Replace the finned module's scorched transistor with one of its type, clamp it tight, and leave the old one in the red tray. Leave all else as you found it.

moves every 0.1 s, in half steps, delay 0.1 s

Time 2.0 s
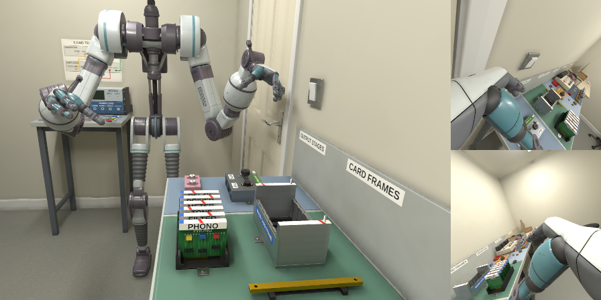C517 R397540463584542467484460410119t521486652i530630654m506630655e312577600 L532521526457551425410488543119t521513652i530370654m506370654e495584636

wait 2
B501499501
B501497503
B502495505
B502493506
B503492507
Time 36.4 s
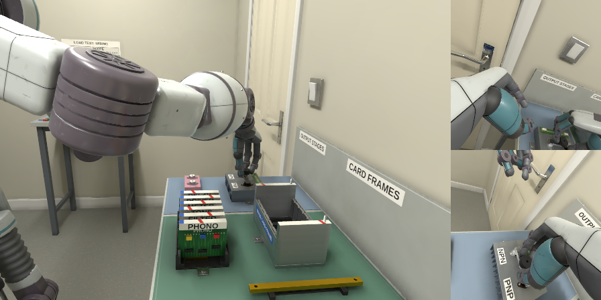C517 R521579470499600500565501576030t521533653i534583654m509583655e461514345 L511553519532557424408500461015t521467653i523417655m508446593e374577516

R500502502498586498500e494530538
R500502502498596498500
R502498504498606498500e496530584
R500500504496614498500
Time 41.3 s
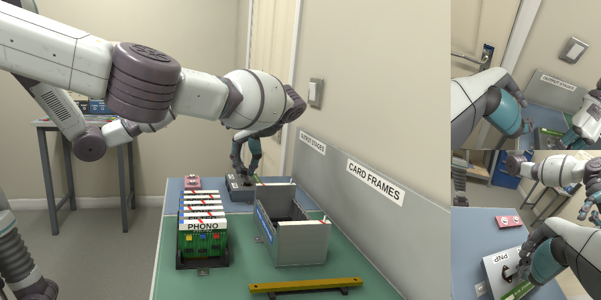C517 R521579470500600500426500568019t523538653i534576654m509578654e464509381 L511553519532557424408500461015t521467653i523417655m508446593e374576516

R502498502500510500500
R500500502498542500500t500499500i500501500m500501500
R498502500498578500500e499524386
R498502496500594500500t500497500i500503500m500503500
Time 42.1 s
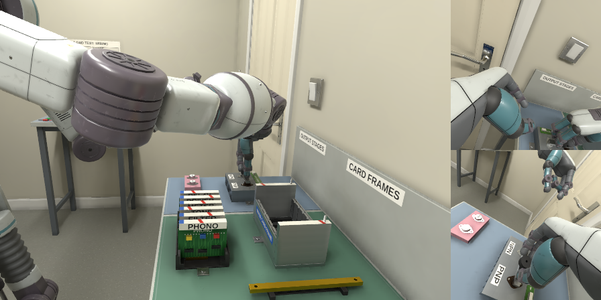C517 R521579470500600499505501600031t522532654i534584654m509583655e463511351 L511553518532557424408500461015t521467653i523417655m508446593e374577516

R496502504502572500500i500499500e484526459
R498500502502572498500e471562477
R498500500500574498500e458592494
R500498502500578498500e449612520
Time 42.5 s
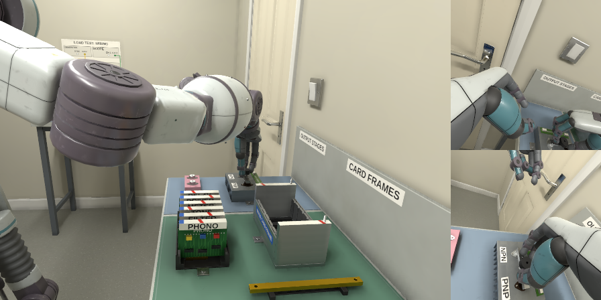C517 R521579471499600500552501585031t521532654i534583654m509583655e458521346 L511553519532557424408500461015t521467653i523417655m508446593e374576516

R500500504498588498500e448608540
R502502502498588498500
R502498502498560496500
R500498500498526496500
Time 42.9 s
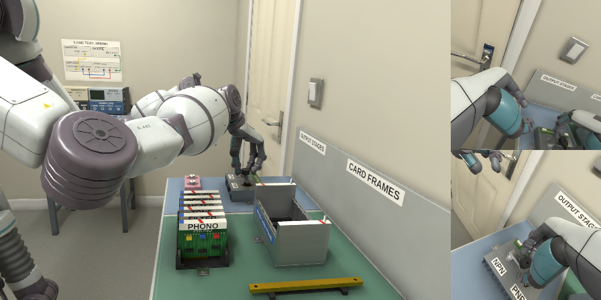C517 R521579471499600501589501546031t521532654i534583654m509583655e451537353 L511553519532557424408500461015t521467653i523417655m508446593e374576516

R500502496
hold
hold
hold
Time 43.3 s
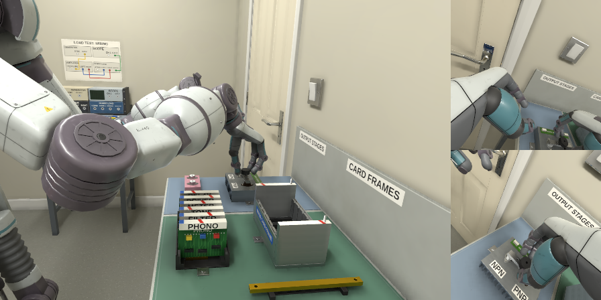C517 R521579471500600500590500544031t521532654i534583654m509583655e451537354 L511553518532557424408500461015t521467653i523417655m508446593e374577516

Rt500503500i500499500m500498500
R500500502500498500500t500506500i500495500m500495500
Rt500506500
R500500500500496500500t500506500i500495500m500495500
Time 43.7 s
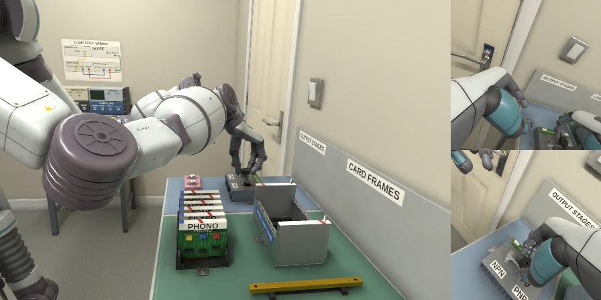C517 R521579471500600500589500545023t521536654i534579655m509580655e451537354 L511553519532557424408500461015t521467653i523417655m508446593e374577516

Rt500500499i500495500m500495500
R500500500500492500500t500500499i500495500m500500499
R500500500500464502500i500495500m500500499
R500500498500432502500i500495500
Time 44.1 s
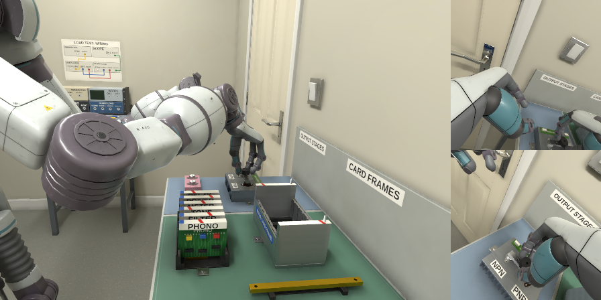C517 R521579471500600500584500554021t521535653i534574655m509579655e451536352 L511553519532557424408500461015t521467653i523417655m508446593e374577516

R502498496500416500500t500505499i500499499m500496499
R500500496502414500500t500511497i499497498m500494498
R502500496502416502500t500516496i498495497m500492497e524456497
R504500498502420502500m500493498
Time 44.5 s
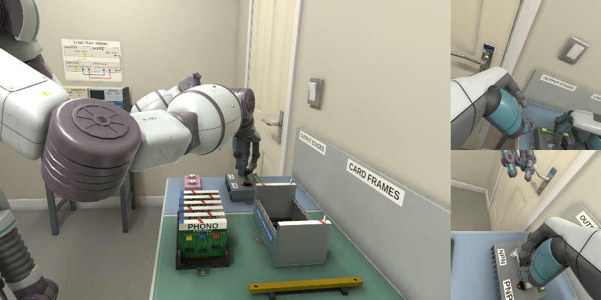C517 R521579471500600499534501594018t522537653i533573654m509578654e455528349 L511553519532557424408500461015t521467653i523417655m508446593e374577516

R504498498502422502500t500513497
R504500498502420502500
R504498498502414502500
R504498500500410502500e526456587
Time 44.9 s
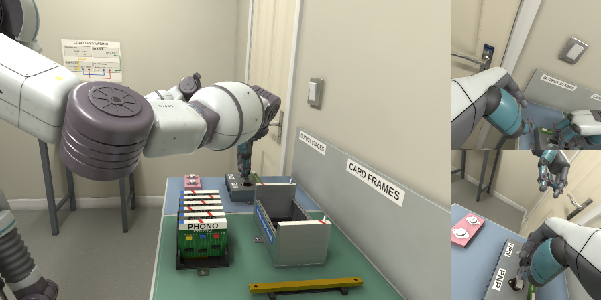C517 R521579470500600500485500599018t522538653i533573654m509578655e459524358 L511553519532557424408500461015t521467653i523417655m508446593e374577516

R504498500500406500500
R506494500500400500500
R502496502500422502500
R502496504498460502500t499512496i499493498m499491496
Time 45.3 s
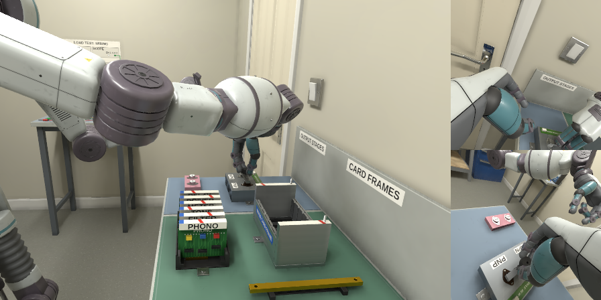C517 R521578470500600501428499569018t522538653i533574654m509578655e463515379 L511553519532557424408500461015t521467653i523417655m508446593e374577516

R500500500496488500500
Rt499510497i500496499m500493497
Rt499509498i500498500m500494498
hold
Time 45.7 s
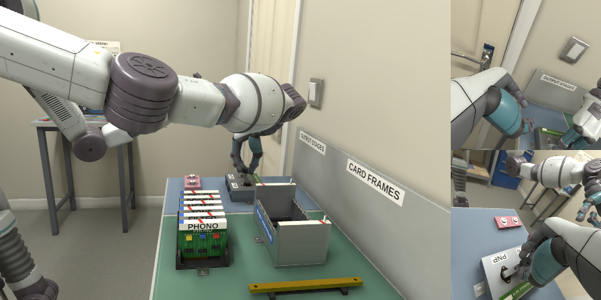C517 R521578470500600500426500567018t521537653i534573654m509578655e463513382 L511553518532557424408500461015t521467653i523417655m508446593e374577516

hold
R500496502t500509498i499497499
R500490500
R498480496500504500500
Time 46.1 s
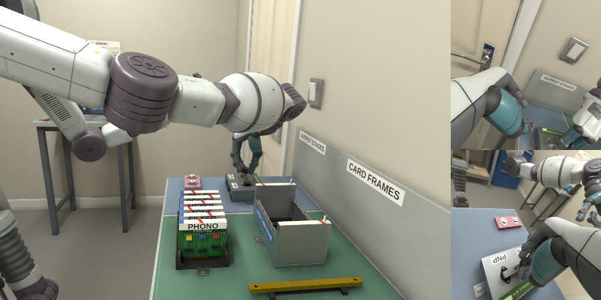C517 R521577470500600500426501568018t521537653i533573654m509578655e463513382 L511553519532557424408500461015t521467653i523417655m508446593e374577516

R490474494500508500500e506494466
R473474481500518500500
R449478466500528500500
R428494449500538502500t500511497m500493497
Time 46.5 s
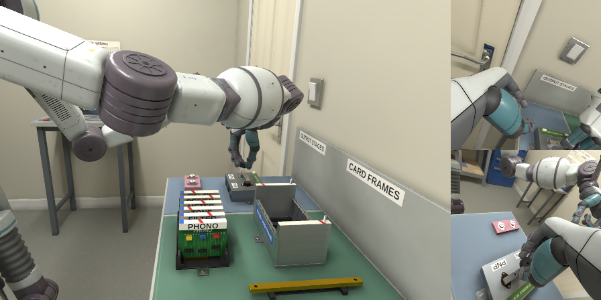C517 R516572467501600499435502576018t521537653i533573654m509578655e463515368 L511553519532557424408500461015t521467653i523417655m508446593e374576516

R417510440502542502500t501513497i499496499m500492497
R418530442502544502500e458548358
R430556453502542502500e455546384
R453566472502534502500e459542424
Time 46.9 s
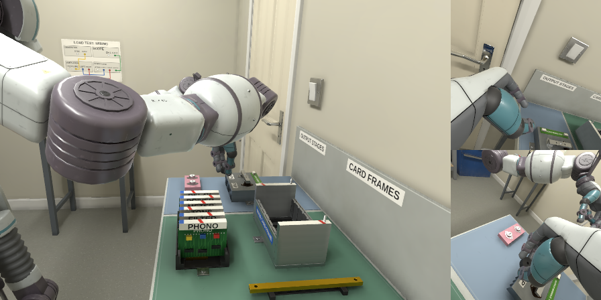C517 R501577456501600499460502591018t521538653i533573654m509578655e456524341 L511553518532557424408500461015t521467653i523417655m508446593e374576516

R477564487502522502500e472536463
R494554498502512502500
R498550500t500511497
R500546500t500509498i500498499m499493497
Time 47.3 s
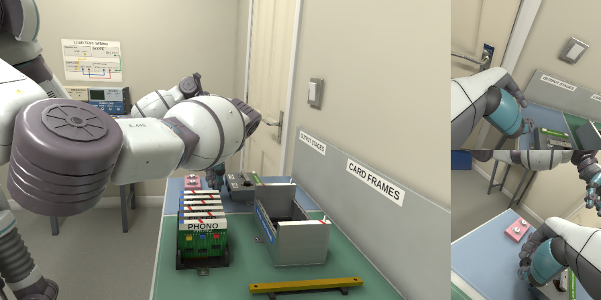C517 R498589455499600500470500595018t521537653i533573654m509578655e451531336 L511553519532557424408500461015t521467653i523417655m508446593e374577516

R500538498
R500528500
R500514500
hold
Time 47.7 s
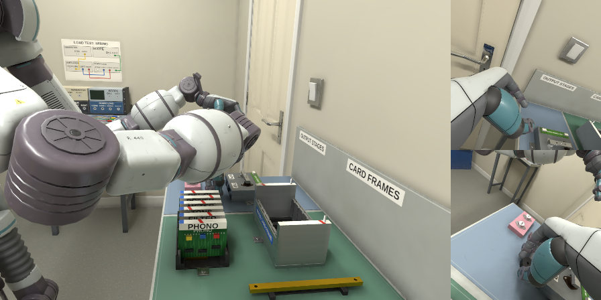C517 R498595454500600500470500595018t522537653i534573654m508578654e450533337 L511553519532557424408500461015t521467653i523417655m508446593e374577516

R500504500t500511497i499497499
Rt500512497i499496499
R500500500t500514496m500492497
hold
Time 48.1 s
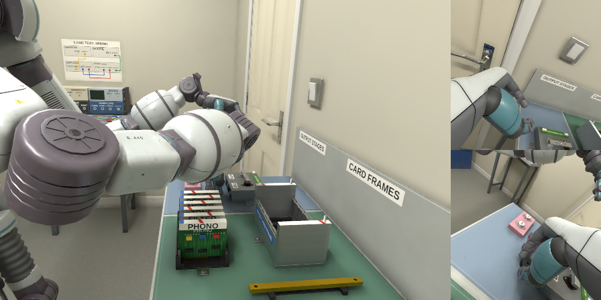C517 R498595454500600500470500595018t522537653i533573654m508578654e450533337 L511553519532557424408500461015t521467653i523417655m508446593e374577516

hold
hold
Rt500511497m500493498
Rt500505499i500498500m500497499
